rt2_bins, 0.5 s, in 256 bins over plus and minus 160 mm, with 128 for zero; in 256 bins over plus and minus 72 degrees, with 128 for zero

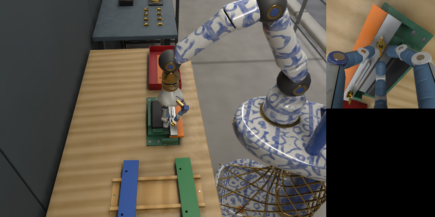R 455 210 71, -5 7 -100, 92 38 -2, 22, tips 0 -19 147, 17 10 147, -16 10 146. Base. Camera 237 869 822, 25 -66 -71, -94 -35 -1

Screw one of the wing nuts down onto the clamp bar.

0 114 129 142 125 125 183 171 128 121 128 134 131 128 121 132 128 128 128 128
